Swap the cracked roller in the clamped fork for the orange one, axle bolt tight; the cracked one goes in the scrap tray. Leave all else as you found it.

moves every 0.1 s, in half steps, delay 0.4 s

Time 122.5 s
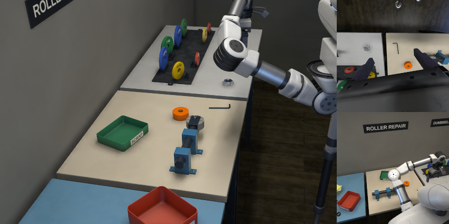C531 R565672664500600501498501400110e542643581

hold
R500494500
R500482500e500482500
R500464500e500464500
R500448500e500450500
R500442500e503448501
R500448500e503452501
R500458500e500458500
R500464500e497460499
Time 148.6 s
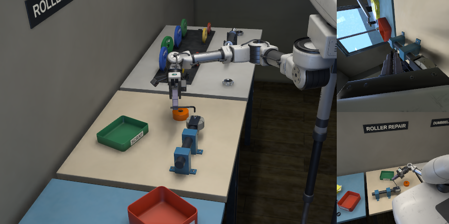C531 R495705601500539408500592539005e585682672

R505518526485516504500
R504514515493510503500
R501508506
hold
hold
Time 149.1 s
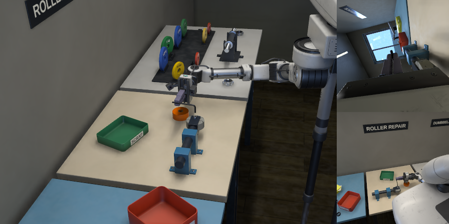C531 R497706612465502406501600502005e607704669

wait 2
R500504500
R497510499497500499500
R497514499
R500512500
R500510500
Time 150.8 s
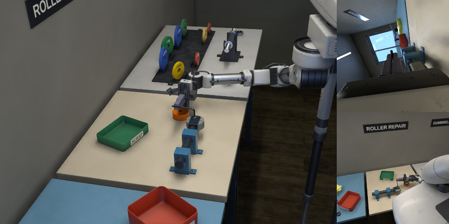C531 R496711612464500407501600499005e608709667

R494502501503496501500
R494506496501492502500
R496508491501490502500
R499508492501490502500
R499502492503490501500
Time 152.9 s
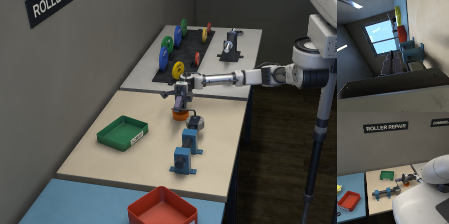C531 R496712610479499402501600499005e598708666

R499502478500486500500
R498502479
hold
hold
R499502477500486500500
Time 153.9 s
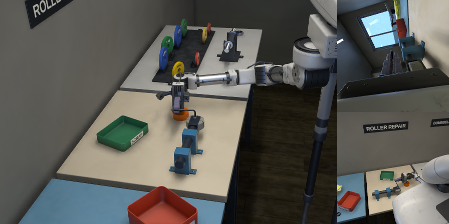C531 R496712608493499400500600499005e590706665

R507502471500468500500
R508502473500470500500
R507502475500470500500
R507502480503474501500
R505500487501484502500
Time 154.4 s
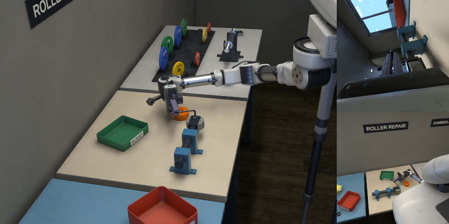C531 R496712603521499402500600499005e574702661

hold
hold
R498500501500502500500
R499500503500504500500
R500498504500506500500
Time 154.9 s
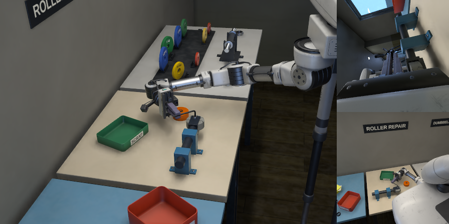C531 R498712598543500410500600500005e562699654

R499496503
R501494502
R500490500
R501486502
R505480507503500501500
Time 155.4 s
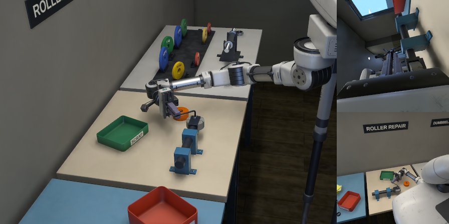C531 R498712599541500409500600500005e563699655

R514470518511502504500
R521464528518506507500e534458540
R528470540526508510500e551450548
R533484547532510513500e555450548
R536498552534512514500e565454546
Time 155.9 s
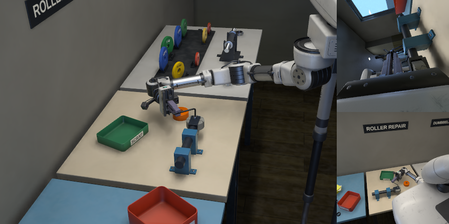C531 R498709599541500409500600500005e564698656

R533508551536512513500
R533512551538512512500
R533512551537512510500
R533512551537514510500
R533512551537514510500
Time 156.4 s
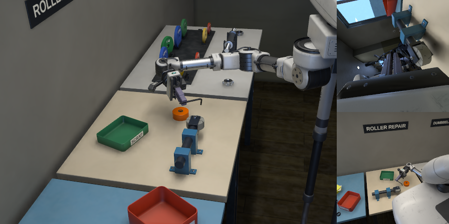C531 R505704609533524409492597523005e576687667

R534512553539512509500
R532512554538512508500
R532516554537512506500
R532520554537512506500
R532524554539512505500
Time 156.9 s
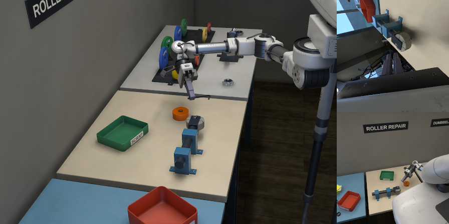C531 R513707622519555419487584553005e592676675

R532526554539514505500
R531532552538514503500
R531536552538512501500
R531542552538512501500
R531548552538512501500
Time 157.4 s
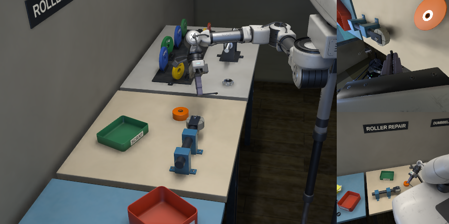C531 R521711635508579440490561579005e607665677

R530554550538512501500
R529560546537512499500
R527560543536512498500
R524556540532510499500
R518544531525508498500
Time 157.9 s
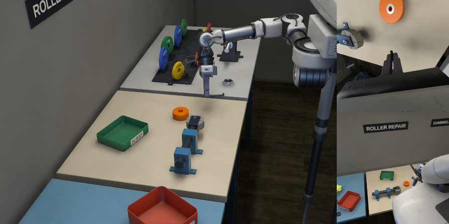C531 R529721648501595468499532595005e619657677

R513530520517506499500
R507514510
hold
hold
hold
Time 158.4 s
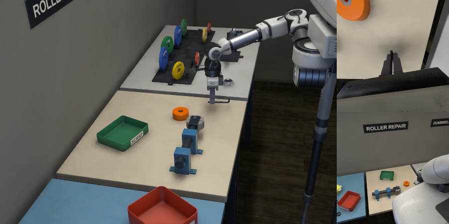C531 R536735658500600496508504600005e622653676

R499506498
R500512500
R500518500
R500522500
R499522498502500499500
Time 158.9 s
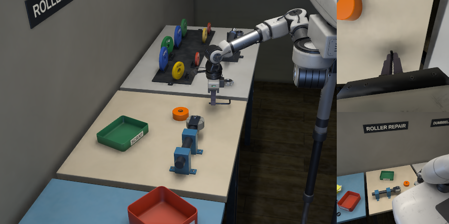C531 R536737660500600499509501600005e622653676

R499520498
R500514500
R500508500500500500519
hold
hold
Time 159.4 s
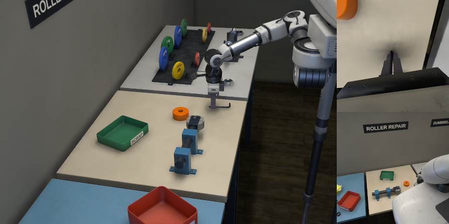C531 R536742660500600500509500600005e621655676

hold
hold
hold
R498494496498502501500
R499482492498506501500
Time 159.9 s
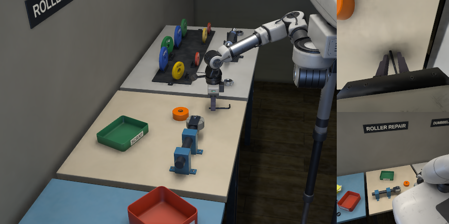C531 R536743660501600500509500600024e621655677

R495458489500514500500
R492440482500522500500
R488428472500530500500
R485424465500536500500
R482426458500538500500
R480432454500538500500
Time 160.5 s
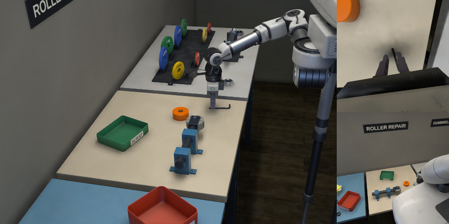C531 R536737658500600500515500599024e621654676

R478442449500538500500
R476452443500538500500
R475464437498540501500e457478492
R473476431498540501500e452508501
R468486427498540501500e441512499
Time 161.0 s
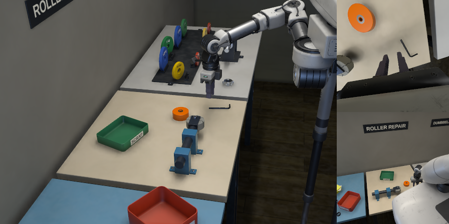C531 R532719649500600500545500589024e617643674

R466494421500538500500e432500494
R465500419500538500500e426482484
R467504418498538501500e427484481
R469506424498540501500e427498481
R470506430498540501500e432524490
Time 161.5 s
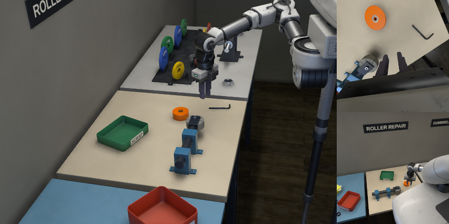C531 R526713634500600500570500572024e606640673

R475510441500538500500e440528491
R479512452500534500500
R486510467500526500500
R491506480498518501500
R496502491
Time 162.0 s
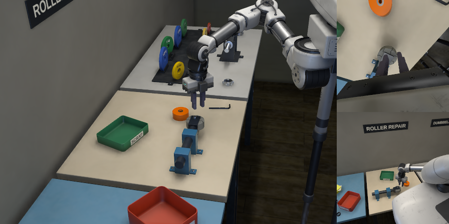C531 R517713613500600500591500542024e588638669

hold
R500500500500500500500
R500500500
hold
hold
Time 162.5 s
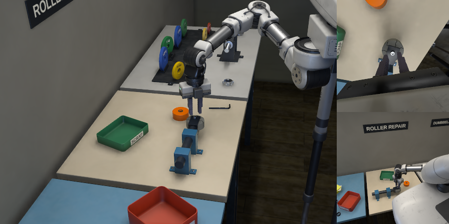C531 R514715607500600500597500526024e580640667

R500504500
R501508502
R501514502
R501518502
R500520500
R500518500
R500512500
R500508500
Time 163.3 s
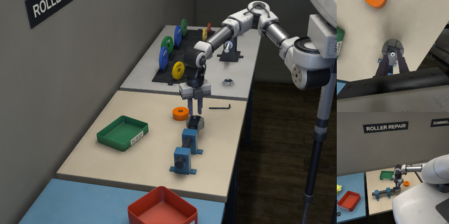C531 R514716607500600500597500526024e580641667

hold
hold
hold
R500500500500500500476
hold
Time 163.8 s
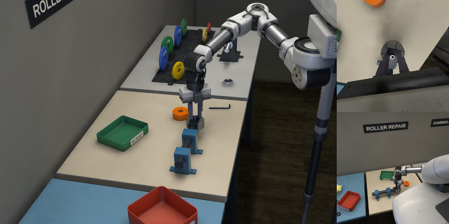C531 R514720607500600500597500526024e579642668

hold
hold
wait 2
R501500502500478500500
R501500502500436500500
R501500502502402499500
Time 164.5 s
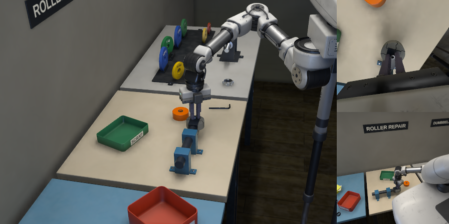C531 R514721607500600500597500526012e579643668

R500500500502390499500
R500500500502388499500
R500500500500388500500
R500500500500388500500
R500500500500388500500e500522504
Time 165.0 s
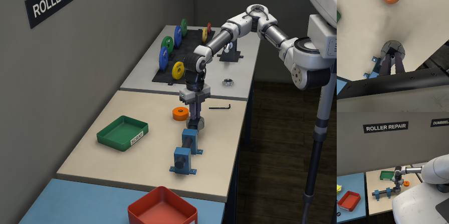C531 R514721607500600500581500559012e579644668

R500500500502388499500
R500500500503388501500
R500500500501388502500
R500500500500388500500
R499500498500388500500
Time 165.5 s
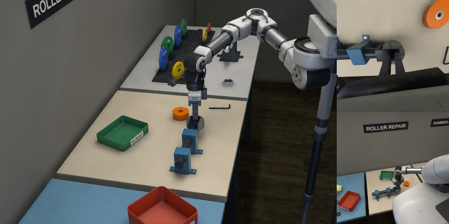C531 R514721607501600500508500600012e579649669

R499500498500388500500
R499500498500388500500e499520503
R499500498500388500500
R501500497500388500500
R501500497500388500500
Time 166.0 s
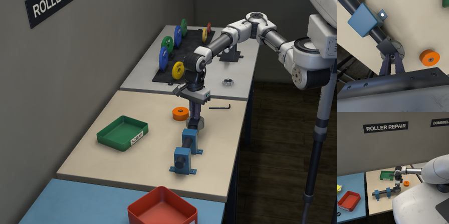C531 R514720607500600500423500563012e579652670

R502500499500386500500
R502500499502386499500
R502500499502388499500
R502500499500388500500
R502500499500388500500
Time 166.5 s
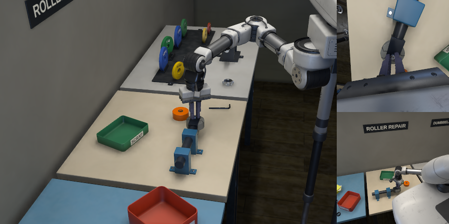C531 R514720607500600500407500464012e579656670

R502500499502388499500
R502500499502388499500e498514501
R503500501502388499500
R503500501502410499510
R503500501502452499509
